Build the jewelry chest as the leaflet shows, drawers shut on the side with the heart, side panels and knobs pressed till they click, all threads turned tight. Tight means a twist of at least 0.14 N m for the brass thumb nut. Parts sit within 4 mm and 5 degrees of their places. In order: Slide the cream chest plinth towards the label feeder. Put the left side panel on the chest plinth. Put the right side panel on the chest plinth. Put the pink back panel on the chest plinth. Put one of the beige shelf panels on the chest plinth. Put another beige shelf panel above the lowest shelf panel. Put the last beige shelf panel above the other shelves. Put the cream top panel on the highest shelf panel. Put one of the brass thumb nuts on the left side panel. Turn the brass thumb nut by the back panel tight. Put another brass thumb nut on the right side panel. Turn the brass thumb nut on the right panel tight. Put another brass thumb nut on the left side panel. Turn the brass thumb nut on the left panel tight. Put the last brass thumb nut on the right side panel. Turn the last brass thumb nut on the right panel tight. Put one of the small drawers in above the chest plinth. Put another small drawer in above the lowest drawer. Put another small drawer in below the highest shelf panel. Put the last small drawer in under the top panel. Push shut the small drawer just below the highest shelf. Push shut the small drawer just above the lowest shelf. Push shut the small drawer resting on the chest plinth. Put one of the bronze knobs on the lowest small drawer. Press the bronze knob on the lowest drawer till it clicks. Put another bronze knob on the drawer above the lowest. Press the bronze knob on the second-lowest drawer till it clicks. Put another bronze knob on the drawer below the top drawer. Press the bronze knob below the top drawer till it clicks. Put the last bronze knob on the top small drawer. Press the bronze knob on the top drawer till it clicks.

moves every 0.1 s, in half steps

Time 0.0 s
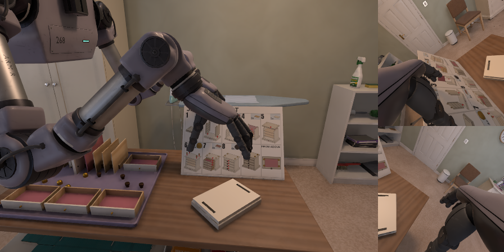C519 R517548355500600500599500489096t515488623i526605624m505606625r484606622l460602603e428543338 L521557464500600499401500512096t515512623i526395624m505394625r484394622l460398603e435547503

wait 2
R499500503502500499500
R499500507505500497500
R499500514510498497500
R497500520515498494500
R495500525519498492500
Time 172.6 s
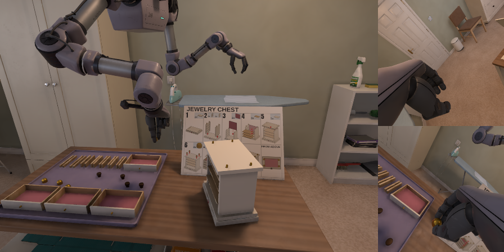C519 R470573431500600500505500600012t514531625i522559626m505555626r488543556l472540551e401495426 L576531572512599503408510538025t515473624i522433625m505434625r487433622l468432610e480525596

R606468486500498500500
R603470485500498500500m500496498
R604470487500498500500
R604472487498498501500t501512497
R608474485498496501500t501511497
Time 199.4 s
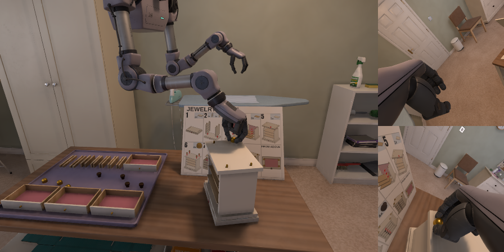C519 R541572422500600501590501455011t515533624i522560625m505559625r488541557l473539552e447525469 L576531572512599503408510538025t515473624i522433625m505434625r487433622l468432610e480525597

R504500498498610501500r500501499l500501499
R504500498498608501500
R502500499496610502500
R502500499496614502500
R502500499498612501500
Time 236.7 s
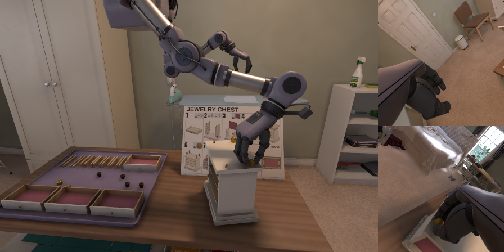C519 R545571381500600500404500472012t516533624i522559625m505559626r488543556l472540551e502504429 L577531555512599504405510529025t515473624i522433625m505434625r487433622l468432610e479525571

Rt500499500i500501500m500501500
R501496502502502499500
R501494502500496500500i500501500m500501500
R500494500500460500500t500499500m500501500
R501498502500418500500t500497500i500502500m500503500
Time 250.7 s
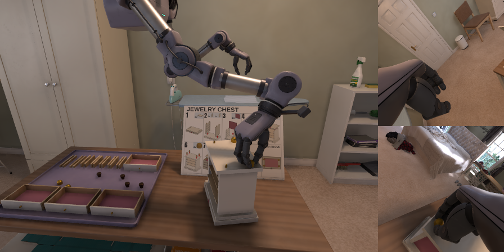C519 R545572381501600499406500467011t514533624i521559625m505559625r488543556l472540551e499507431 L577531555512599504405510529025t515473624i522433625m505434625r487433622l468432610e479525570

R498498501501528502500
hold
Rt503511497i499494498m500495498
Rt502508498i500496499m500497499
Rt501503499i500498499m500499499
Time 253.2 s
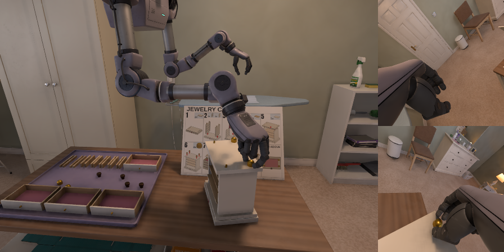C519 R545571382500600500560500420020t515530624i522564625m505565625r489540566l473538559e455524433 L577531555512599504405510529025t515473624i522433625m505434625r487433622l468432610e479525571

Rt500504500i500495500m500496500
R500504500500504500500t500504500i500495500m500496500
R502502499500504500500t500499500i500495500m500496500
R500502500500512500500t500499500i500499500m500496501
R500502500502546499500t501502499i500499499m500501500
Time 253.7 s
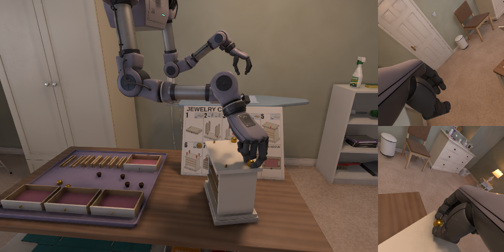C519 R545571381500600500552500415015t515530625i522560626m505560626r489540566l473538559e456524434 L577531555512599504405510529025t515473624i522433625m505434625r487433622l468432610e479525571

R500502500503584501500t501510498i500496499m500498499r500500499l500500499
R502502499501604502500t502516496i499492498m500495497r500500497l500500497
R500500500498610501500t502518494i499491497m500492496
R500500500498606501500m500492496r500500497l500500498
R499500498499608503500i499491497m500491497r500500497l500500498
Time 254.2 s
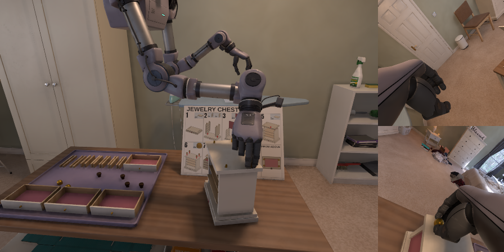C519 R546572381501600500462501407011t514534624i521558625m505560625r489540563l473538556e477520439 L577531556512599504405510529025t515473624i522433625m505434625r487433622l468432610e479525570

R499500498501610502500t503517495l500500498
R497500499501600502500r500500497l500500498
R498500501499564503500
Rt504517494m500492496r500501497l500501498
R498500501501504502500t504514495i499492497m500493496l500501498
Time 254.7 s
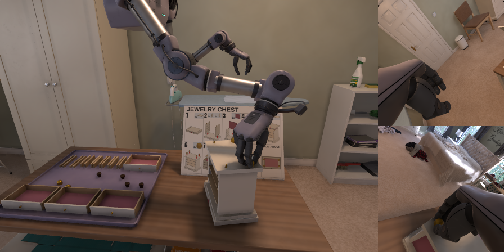C519 R546572381500600499417500444011t514533624i521559626m505560625r489540559l473538554e495510433 L577531555512599504405510529025t515473624i522433625m505434625r487433622l468432610e479525570

Rt503513496i499493497m500494497r500501498l500501498
Rt502510497i500494498m500495498
Rt500504499i500498499m500498499r500500501l500500501
R500500500500502500500t499500500i500500501m500501500
R500498500500504500500t500499500i500501500
R498496501500498500500m500501500
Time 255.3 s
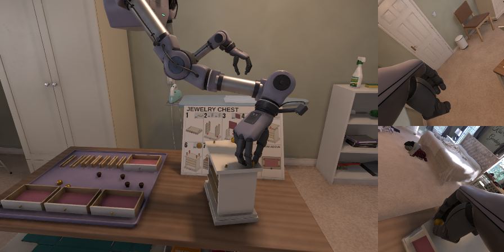C519 R545571381500600500417500445014t514531625i522560626m505562625r488541558l473539553e496510433 L577531555512599504405510529025t515473624i522433625m505434625r487433622l468432610e479525571

R498496501502460499500t500499500i500501500
R501498502502418499500t500498500i500503500m500503500
R499500503500396500500t500495500i501507500m500506500r500499502l500499502
R499500503498394501500m500505500r500499505l500499504
R498498501499390498500t501498500i500504500m500502500r500499506l500499504
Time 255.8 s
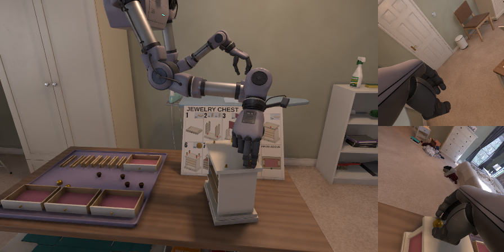C519 R546571381499600501469500405025t514527625i522566626m505567625r489540561l473538555e479520438 L577531556512599504405510529025t515473624i522433625m505434625r487433622l468432610e479525571

R498500501499392498500l500500504
R500500500499392498500r500500503
R501500502499392498500
R498498501501392497500
R498498501501392497500
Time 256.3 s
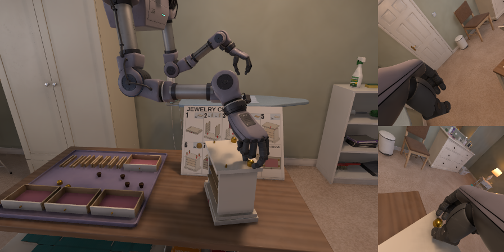C519 R545571382499600500562501422025t515527625i522567626m505567625r489540566l473538559e455524432 L577531556512599504405510529025t515473624i522433625m505434625r487433622l468432610e479525571

R499498498501392497500
R500498500502392499500
R500498500502392499500
R500498500502394499500
R499498498504394498500
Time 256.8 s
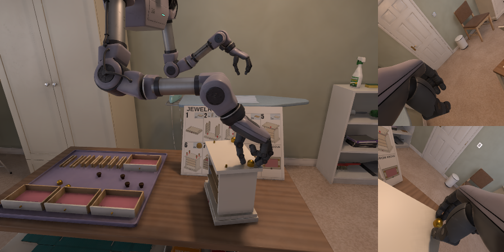C519 R545571382499600499600501507025t515527625i522567626m505567625r489540566l473538559e447516411 L577531555512599504405510529025t515473624i522433625m505434625r487433622l468432610e479525571

R501496497504398498500
R502494499504434498500
hold
hold
hold
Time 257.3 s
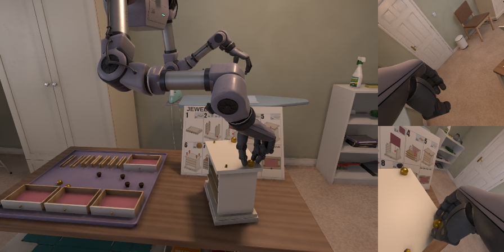C519 R545571382500600500585500553025t515527625i522567626m505567625r489540566l473538559e454511403 L577531556512599504405510529025t515473624i522433625m505434625r487433622l468432610e479525571

hold
hold
R499504498t500504500i500495500m500496500
R499506498500502500500t500506500i499493500m500495500
R500506500500504500500i499493500m500495500
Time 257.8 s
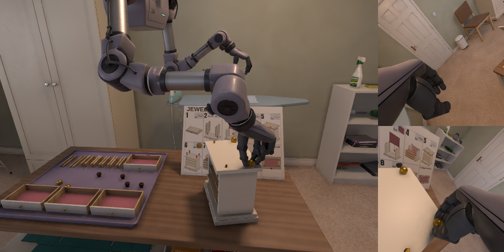C519 R545571382500600500586500552017t515531625i522562626m505563625r489540566l473538559e455511403 L577531555512599504405510529025t515473624i522433625m505434625r487433622l468432610e479525571

R501504502500504500500t500505500i499493499m500495500
R500502500500504500500t500500499i500498499m500495500
R500502500500512500500m500495500
R500502500498550501500t501507498i500495499m500498499
R500502500498582501500t502518495i499490497m500495496r500500498l500500498
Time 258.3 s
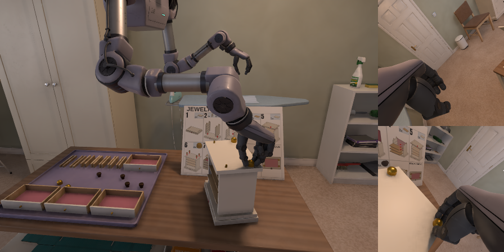C519 R545571381499600500596501528013t515531624i522560626m505559626r489540566l473538559e451513405 L577531555512599504405510529025t515473624i522433625m505434625r487433622l468432610e479525571

R499500503501562497500t503526491i499486495m500491495r500500497
R500500500501524497500t504528489i499485494m500488494l500500498
R500500500t506527489i499485494r500500497l500500498
Rt506524491i499486495m500490495r500500497l500500498
R500500500498508501500t505519494i499488496m500493497l500500498
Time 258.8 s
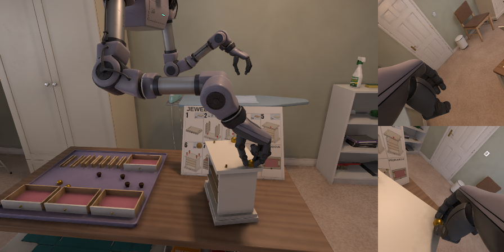C519 R545572382500600500600500510011t513533624i522559625m505558625r489540561l473538556e447515409 L577531555512599504405510529025t515473624i522433625m505434625r487433622l468432610e479525571

R501500502499546503500r500500497l500500498
R501502502501588502500t505519494l500501498
R501502502500612500500t505521493m500492496r500501497l500501498
R501502502497608499500t506524491i499486495m500491495l500501498
R501500502497568499500t506526490i499485494m500489495l500501498
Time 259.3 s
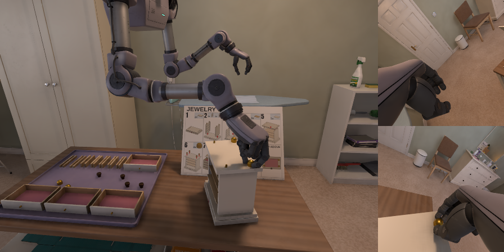C519 R545572382500600501578500437011t513533624i521558625m505560625r488541557l472539552e450522426 L577531556512599504405510529025t515473624i522433625m505434625r487433622l468432610e479525570

Rt507527489i499485494m500488494r500501499
R499500498498506501500m500486493l500501499
Rm500487494r500501499
hold
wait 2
R499500498500524500500
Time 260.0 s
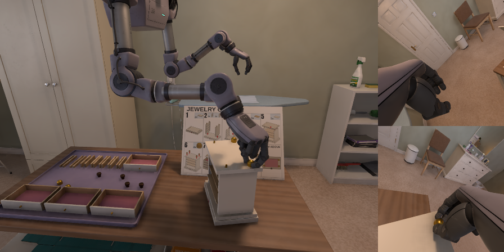C519 R545572382500600500574500433010t515534624i521558625m505560625r488542556l472540551e451523429 L577531556512599504405510529025t515473624i522433625m505434625r487433622l468432610e479525571

R499500498500544500500
R500500500500532500500
hold
hold
R500500500498502501500
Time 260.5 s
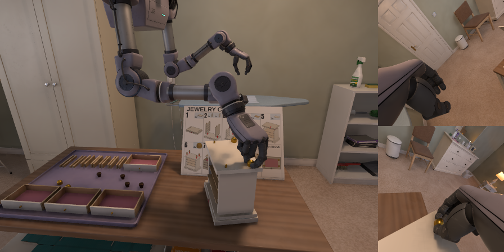C519 R545572382500600500559500419010t514534624i521558625m505560625r488542556l472540551e455524433 L577531556512599504405510529025t515473624i522433625m505434625r487433622l468432610e479525571

hold
hold
R499500498501524502500
R499500498500544500500
R500500500500534500500
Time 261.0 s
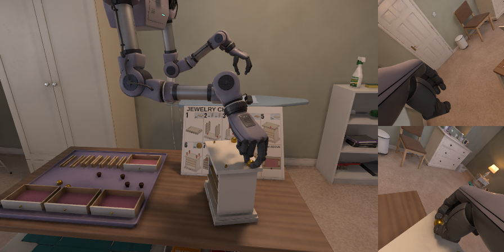C519 R546572382500600500546500411010t512534624i521557625m505560625r488542556l472540551e458524435 L577531556512599504405510529025t515473624i522433625m505434625r487433622l468432610e479525571

hold
Rt510526490i499487495m500485493r500501500
hold
R499500498500506500500
R499500498500524500500
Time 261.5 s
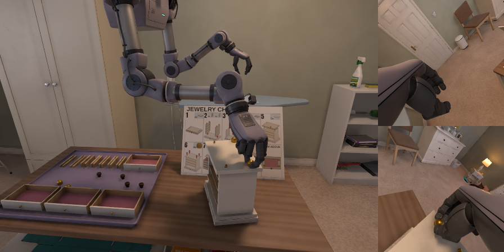C519 R546572382500600500540500408010t513534624i521557625m505560625r488543556l472540551e460524436 L577531556512599504405510529025t515473624i522433625m505434625r487433622l468432610e479525571

R499500498500542500500
R500500500500534500500t510527489m500486493
hold
R497500499
hold
Rt508521493i499491497m500489495
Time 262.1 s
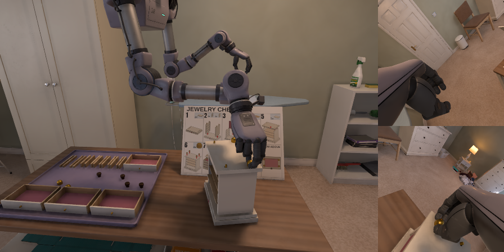C519 R546572381500600500521500402011t513533624i521557625m505561625r488543556l472540551e465523438 L577531556512599504405510529025t515473624i522433625m505434625r487433622l468432610e479525571

Rt503507498i500497499m500496498
Rt500499500i500501500m500501500
hold
Ri500501500
Rt501500500i500501500m500501500
Rt501498500i500503500m500503500
Rt501494500i501508500m500507500r500499503l500499502
Rt502490499i501513499m500509499r500499505l500499504
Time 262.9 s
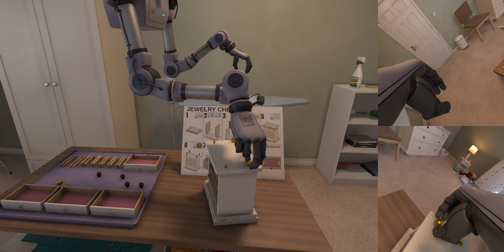C519 R545572381500600500520500402022t514528624i522564625m505567626r488542558l472540552e465523438 L577531555512599504405510529025t515473624i522433625m505434625r487433622l468432610e479525571

Rt502490500m500505500r500499505l500499504
Rt502493500i500504500r500499505l500499505
Rt500499500r500499505
R500496500t499502500r500498504l500499503
R500478500t499503500l500499502
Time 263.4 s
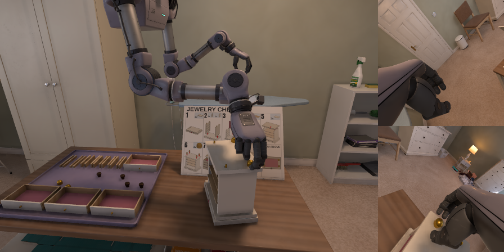C519 R545571381500600500520500402034t515522624i523571625m505570626r489540565l473538558e465523438 L577531556512599504405510529025t515473624i522433625m505434625r487433622l468432610e479525571

R500460500501498502500
R498452501505488509500
R492456502508478519500
R480462501510472522500
R471472504511470521500
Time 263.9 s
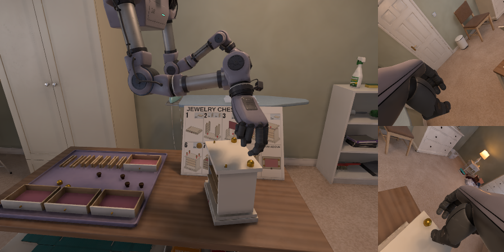C519 R543561382490599504533507406032t515523624i523571625m505570626r489540566l473538559e465523434 L577531555512599504405510529025t515473624i522433625m505434625r487433622l468432610e479525571

R462482505511468521500
R458490507511470521500
R456496508513470520500
R455500508512470518500
R452506508512468518500
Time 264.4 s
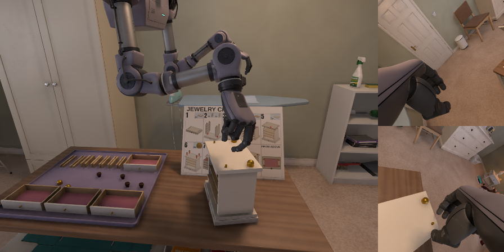C519 R530558384468594508557526422032t515523624i523571625m505570626r489540566l473538559e457522428 L577531555512599504405510529025t515473624i522433625m505434625r487433622l468432610e479525571

R453508509514468517500
R453510509513468516500
R450510509513468516500
R451512510515468515500
R453514509514468513500
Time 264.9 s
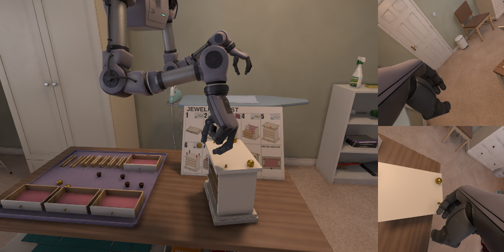C519 R516561387452588507572543446032t515523624i523571625m505570626r489540566l473538559e447521422 L577531555512599504405510529025t515473624i522433625m505434625r487433622l468432610e479525571

R451516510514468513500
R448518510516468512500
R450516509515468510500
R450516509515468510500
R449518511516466509500
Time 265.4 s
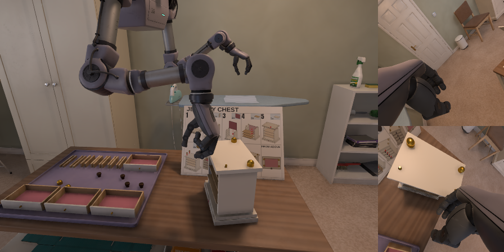C519 R504565389443582503578555472032t515523624i523571625m505570626r489540566l473538559e435517415 L577531556512599504405510529025t515473624i522433625m505434625r487433622l468432610e479525571

R447520511517466507500
R445520511517468507500
R445522511517466507500
R445522511518466504500
R447522511517468502500
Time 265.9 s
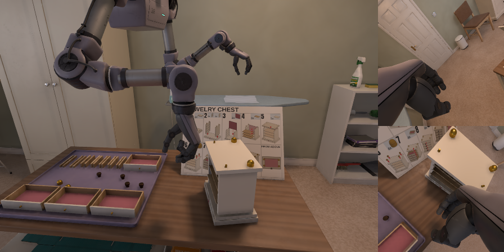C519 R488571392438579495578562510032t515523624i523571625m505570626r489540566l473538559e422510408 L577531556512599504405510529025t515473624i522433625m505434625r487433622l468432610e479525571

R442522511517468502500
R443524512518466499500
R440524512518466499500
R439524510518468499500
R439524510519468497500
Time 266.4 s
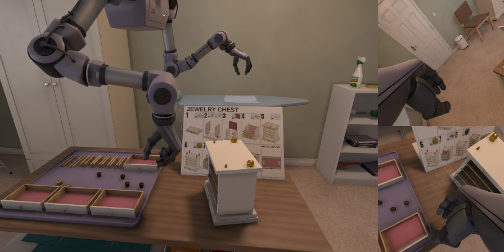C519 R472577395441580489570558543032t515523624i523571625m505570626r489540566l473538559e411500402 L577531556512599504405510529025t515473624i522433625m505434625r487433622l468432610e479525571

R438526511520468494500
R439526513520468494500
R439526513520468494500
R436528512519468492500
R433528511518470491500
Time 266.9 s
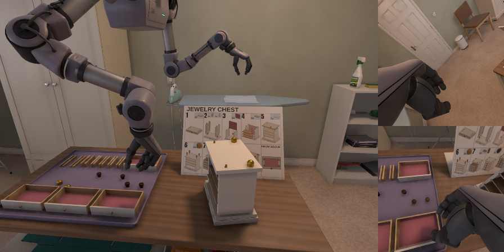C519 R456584398450585486556544570032t515523624i523571625m505570626r489540566l473538559e403490398 L577531555512599504405510529025t515473624i522433625m505434625r487433622l468432610e479525571

R431530512517470489500
R430530510517470486500
R430530510517470486500
R430530510517470486500
R428532514518470483500
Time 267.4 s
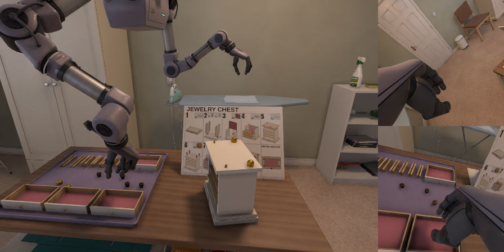C519 R440592401463592488540527588032t515523624i523571625m505570626r489540566l473538559e396484398 L577531555512599504405510529025t515473624i522433625m505434625r487433622l468432610e479525571

R427534512517470482500
R424534511516470480500
R425536513515472478500
R424536511513474477500
R423536512512474475500
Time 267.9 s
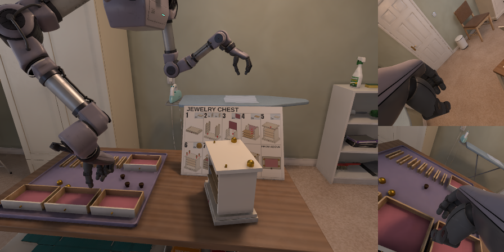C519 R421601405484598495519508598032t515523624i523571625m505570626r489540566l473538559e392483402 L577531555512599504405510529025t515473624i522433625m505434625r487433622l468432610e479525571

R424536511512472475500
R429534511510474476500
R455522508505484484500
hold
hold
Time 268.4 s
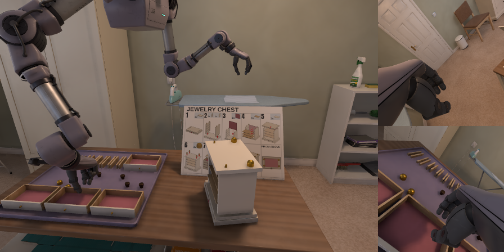C519 R408608407500600499503501600032t515523624i523571625m505570626r489540566l473538559e390486407 L577531556512599504405510529025t515473624i522433625m505434625r487433622l468432610e479525571

R502500499
B498500499
B491503496
B478508491
B463513486
